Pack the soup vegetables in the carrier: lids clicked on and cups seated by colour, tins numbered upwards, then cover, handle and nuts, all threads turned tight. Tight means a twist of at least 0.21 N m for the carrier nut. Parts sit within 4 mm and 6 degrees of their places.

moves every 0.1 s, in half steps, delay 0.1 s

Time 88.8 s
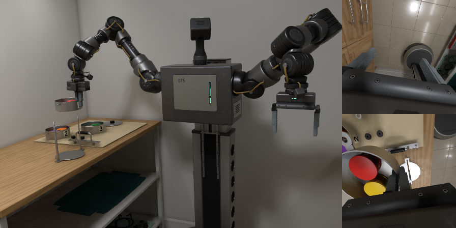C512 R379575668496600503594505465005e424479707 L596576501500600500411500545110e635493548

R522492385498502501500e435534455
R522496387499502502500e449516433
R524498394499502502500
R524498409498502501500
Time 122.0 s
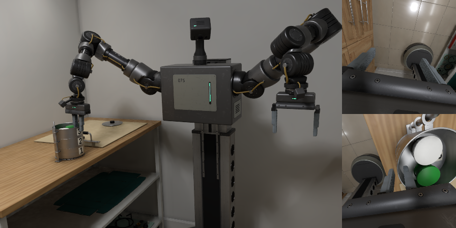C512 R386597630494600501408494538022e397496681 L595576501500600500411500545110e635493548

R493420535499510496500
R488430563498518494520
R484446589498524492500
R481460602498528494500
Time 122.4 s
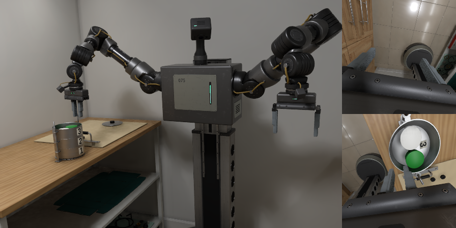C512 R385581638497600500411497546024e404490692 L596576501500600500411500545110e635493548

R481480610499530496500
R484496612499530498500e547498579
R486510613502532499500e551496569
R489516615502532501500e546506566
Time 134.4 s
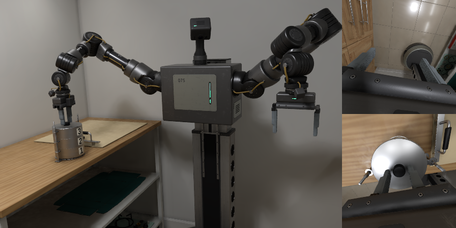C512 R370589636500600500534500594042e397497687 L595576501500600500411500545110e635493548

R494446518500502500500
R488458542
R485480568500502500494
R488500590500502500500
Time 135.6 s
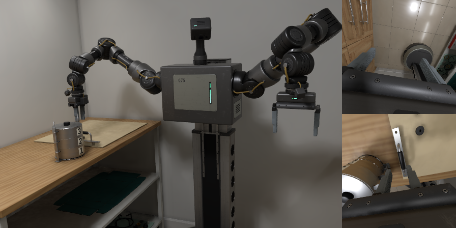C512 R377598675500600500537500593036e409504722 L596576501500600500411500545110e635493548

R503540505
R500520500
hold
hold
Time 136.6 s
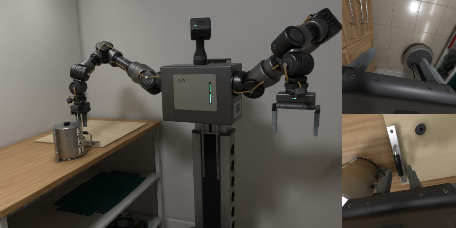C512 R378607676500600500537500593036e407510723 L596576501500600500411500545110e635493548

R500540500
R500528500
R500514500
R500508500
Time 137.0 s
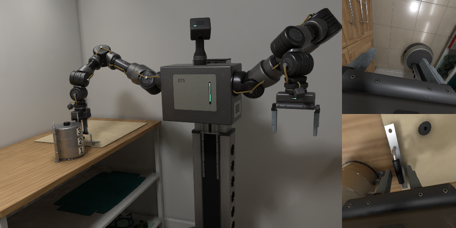C512 R378615676500600500537500593036e404514722 L595576501500600500411500545110e635493548

hold
hold
R500500500500500500464
hold
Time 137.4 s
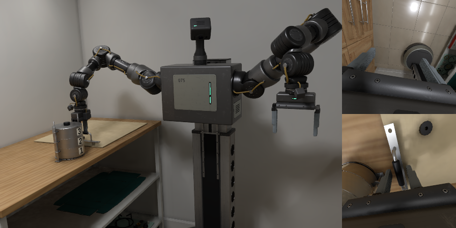C512 R378616676500600500537500593036e403515722 L596576501500600500411500545110e635493548

hold
hold
hold
hold
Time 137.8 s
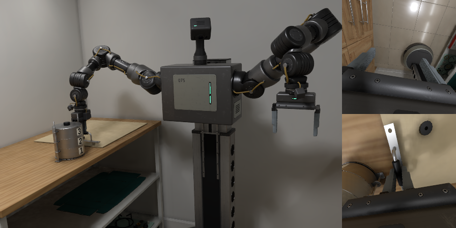C512 R378616676500600500537500593015e403515722 L596576501500600500411500545110e635493548

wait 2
R500484500
R500466500
R500436500
R499414498498498501500
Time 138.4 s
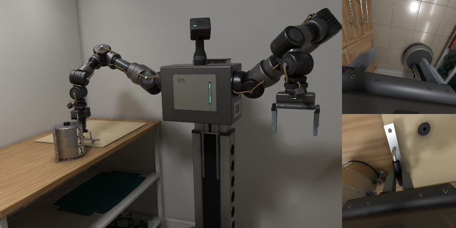C512 R377612676500600500537500593015e405513722 L595576501500600500411500545110e635493548

R482404488500484500500
R462406475500466500500
R448414460500450500500
R444416453500440500500e492450438
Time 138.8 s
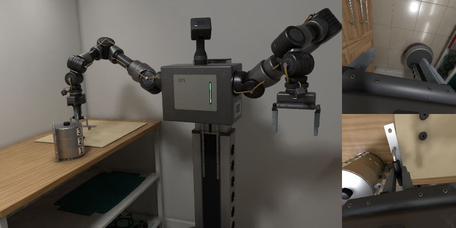C512 R373592673500600500522500598015e409504720 L596576501500600500411500545110e635493548

R451416447500434500500e495442427
R463414444500432500500e503440423
R477422442498434501500e508446428
R484432440498434501500
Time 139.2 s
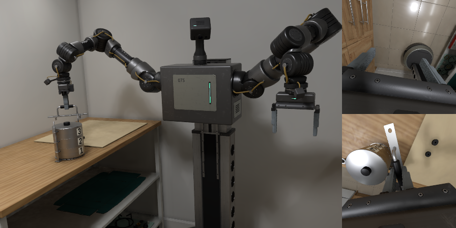C512 R363575662500600500475500597015e408492706 L595576501500600500411500545110e635493548

R495448439498434501500
R505462439500432500500
R519478437500432500500e503482458
R527490437500436500500e497496472
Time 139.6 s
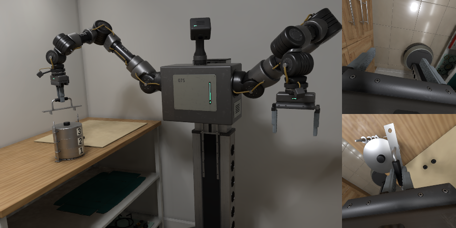C512 R363565649500600500433500574015e410483692 L595576501500600500411500545110e635493548

R532496442498444501500
R532500450498452501500e498498484
R526508466500468500500e490508494
R516514483500482500500e484514500
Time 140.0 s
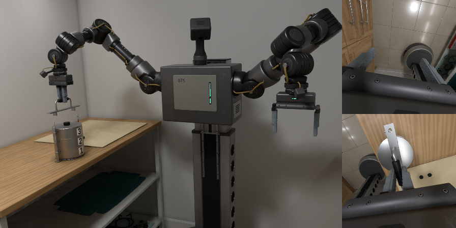C512 R369565637500600500410500543015e410482686 L596576501500600500411500545110e635493548

R507510494
R502504499
hold
R500498500500500500500
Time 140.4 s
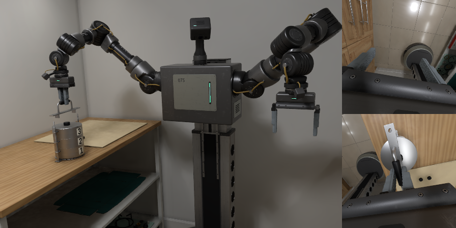C512 R371567636500600500408500538015e408484687 L595576501500600500411500545110e635493548

hold
R500500500
R500508500
R502518499500498500500
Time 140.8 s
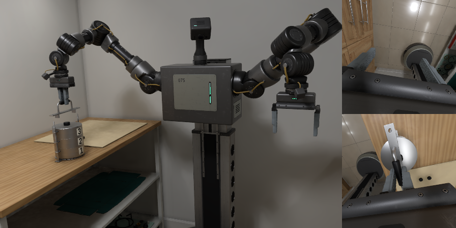C512 R371567636500600500408500538015e408484687 L596576501500600500411500545110e635493548

R502522499
R500518500
R500510500
hold
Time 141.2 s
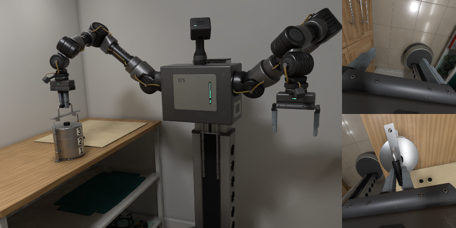C512 R371571635500600500407500537015e406486687 L596576501500600500411500545110e635493548

hold
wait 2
R500512500
R501524502
R501532502
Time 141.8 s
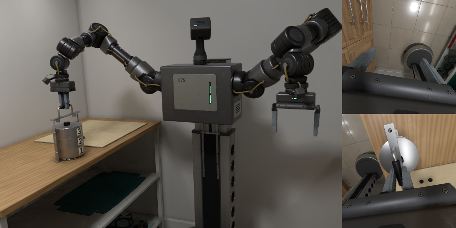C512 R371573635500600500407500537015e405487687 L596576501500600500411500545110e635493548

R498528501
R498530499
R497528497
R497514497
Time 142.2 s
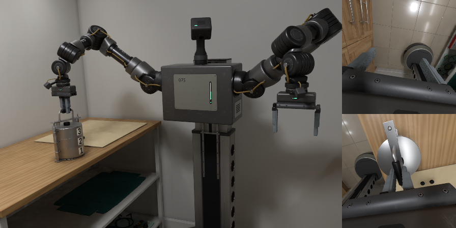C512 R371578636500600500407500538015e403490688 L596576501500600500411500545110e635493548

hold
R502500501
hold
R500502500499500498519
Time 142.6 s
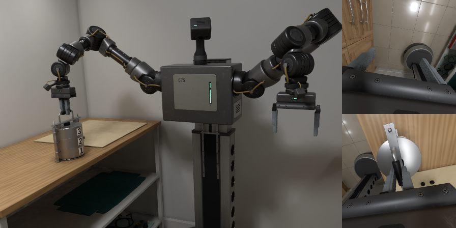C512 R371579636500600500407500538015e402490687 L596576501500600500411500545110e635493548

hold
hold
hold
R501496502498500501508
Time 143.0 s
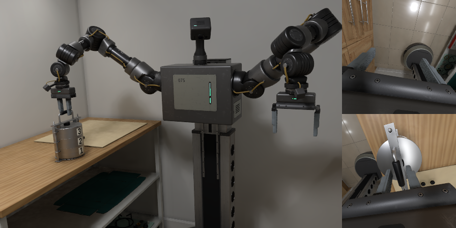C512 R371580636501600500407500538034e402490687 L596576501500600500411500545110e635493548

R501486504
R502472508
R508458525
R514452546
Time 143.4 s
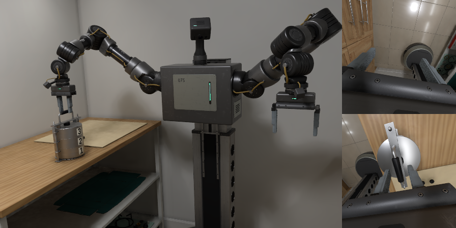C512 R371576637501600500407501538042e403489688 L595576501500600500411500545110e635493548

R519468574
R520492594
R516524601502498499500
R508548595
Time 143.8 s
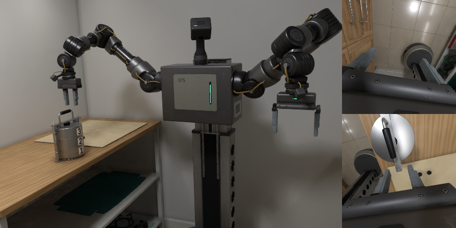C512 R375571653500600499407500538042e410488701 L596576501500600500411500545110e635493548

R504566586
R500574579
R497578575
R494582574
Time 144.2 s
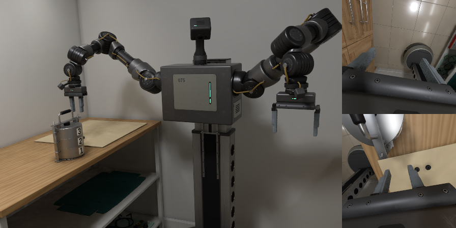C512 R376585670501600500407501537042e412496717 L596576501500600500411500545110e635493548

R492582572
R488580571
R483578571
R481580571
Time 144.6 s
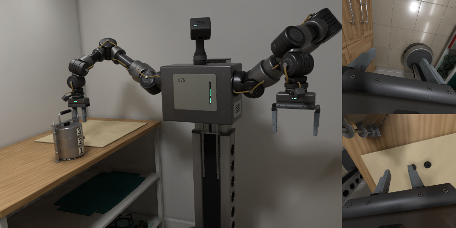C512 R374602686501600500407501537042e412505725 L596576501500600500411500545110e635493548

R480574567
R481568561
R484548543
R489532528
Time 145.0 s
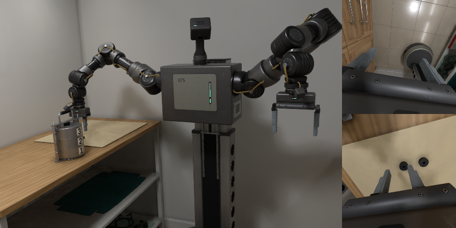C512 R370617699501600500407501537042e411511729 L596576501500600500411500545110e635493548

R495514514
hold
hold
hold
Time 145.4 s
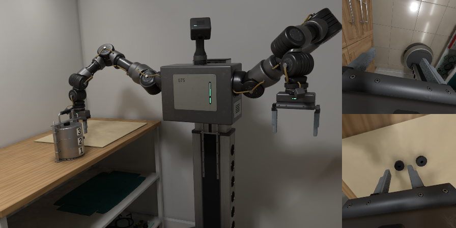C512 R369620701501600500407500537042e410513729 L596576501500600500411500545110e635493548

hold
hold
R498514501
R498526501499500502500
R498534501
